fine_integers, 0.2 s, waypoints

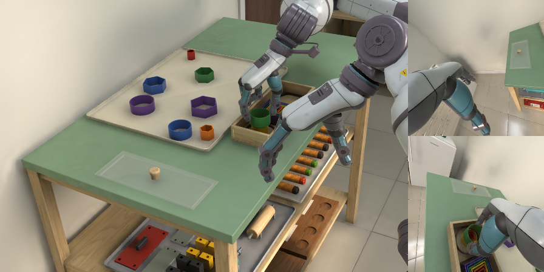R 619 -17 78, 0 1 -100, 86 52 0, 32, tips 22 21 153, 22 92 155, 9 56 79. L 468 442 256, 0 0 -100, -94 -35 0, 119, tips 22 14 152, 30 -130 154, 6 -130 154. Base. Camera 435 1254 843, 22 -81 -54, -97 -22 -6
61937,-1743,7799,-15414,-27282,-81,3222,2168,2120,15336,2163,9209,15469,893,5554,7939,46844,44238,25649,25795,-17917,31,11900,2153,1370,15189,2991,-12967,15357,582,-13017,15447,0,0,0

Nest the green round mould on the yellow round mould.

61944,-1749,7187,-15417,-27285,-89,1715,2240,3111,15227,2259,8268,15351,895,5564,7942,46847,44231,25652,25795,-17918,31,11900,2153,1370,15189,2991,-12967,15357,582,-13017,15447,-6,-4,-4
